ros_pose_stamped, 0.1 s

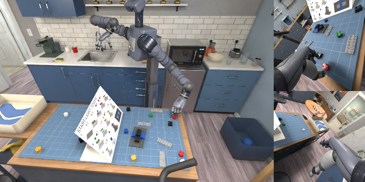R 373 10 447, 0 0 -100, 100 0 0, 96, tips 15 -12 123, 21 106 124, 4 106 125, -13 107 122, -28 104 102. L 16 588 73, 0 0 -100, -93 -36 0, 29, tips 15 -16 124, 15 -77 125, 6 -43 74, -10 -40 66, -22 -39 60. Base. Camera 599 1169 819, -33 -75 -57, -91 41 -1
right_pose: {position: {x: 0.3728, y: 0.0097, z: 0.4472}, orientation: {x: -0.707, y: -0.707, z: 0.000, w: 0.000}}
right_gripper: {position: 0.0960}
right_thumb: {thumb_x: 0.0149, thumb_y: -0.0120, thumb_z: 0.1231}
right_index: {index_x: 0.0211, index_y: 0.1057, index_z: 0.1242}
right_middle: {middle_x: 0.0039, middle_y: 0.1063, middle_z: 0.1253}
right_ring: {ring_x: -0.0125, ring_y: 0.1067, ring_z: 0.1216}
right_little: {little_x: -0.0282, little_y: 0.1044, little_z: 0.1022}
left_pose: {position: {x: 0.0160, y: 0.5877, z: 0.0735}, orientation: {x: -0.824, y: 0.566, z: 0.000, w: 0.002}}
left_gripper: {position: 0.0293}
left_thumb: {thumb_x: 0.0150, thumb_y: -0.0162, thumb_z: 0.1241}
left_index: {index_x: 0.0151, index_y: -0.0775, index_z: 0.1251}
left_middle: {middle_x: 0.0060, middle_y: -0.0434, middle_z: 0.0741}
left_ring: {ring_x: -0.0102, ring_y: -0.0402, ring_z: 0.0660}
left_little: {little_x: -0.0218, little_y: -0.0387, little_z: 0.0596}
base: {forward: 0.0000, left: 0.0000, turn_left: 0.000}

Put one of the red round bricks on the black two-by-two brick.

right_pose: {position: {x: 0.3733, y: 0.0107, z: 0.4470}, orientation: {x: -0.707, y: -0.707, z: 0.000, w: 0.000}}
left_pose: {position: {x: 0.0116, y: 0.5865, z: 0.0702}, orientation: {x: -0.830, y: 0.558, z: -0.001, w: 0.001}}
left_gripper: {position: 0.0300}
left_thumb: {thumb_x: 0.0151, thumb_y: -0.0155, thumb_z: 0.1241}
left_index: {index_x: 0.0151, index_y: -0.0776, index_z: 0.1251}
left_middle: {middle_x: 0.0060, middle_y: -0.0434, middle_z: 0.0742}
left_ring: {ring_x: -0.0103, ring_y: -0.0401, ring_z: 0.0659}
left_little: {little_x: -0.0215, little_y: -0.0387, little_z: 0.0597}
base: {forward: -0.0001, left: 0.0000, turn_left: 0.000}
